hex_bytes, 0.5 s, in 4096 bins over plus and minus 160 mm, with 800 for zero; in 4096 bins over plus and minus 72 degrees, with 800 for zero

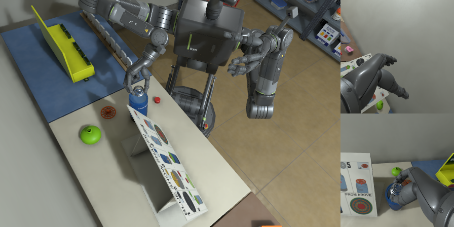R -44 752 580, 13 82 -56, -97 0 -23, 35, tips 15 20 124, 24 67 125, 7 72 125, -10 43 56, -21 42 51. L 220 427 503, -100 -9 -4, -4 2 100, 96, tips 15 12 123, 21 -106 124, 4 -106 125, -13 -107 122, -28 -104 102. Base. Camera 1723, 10 84 54, 99 -11 0

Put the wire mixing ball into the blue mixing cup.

79B7FA89D800800800CA5800800800800800800800800800800800800800800800800800800800800800000800800800800800800800800800800800800800800800800800800
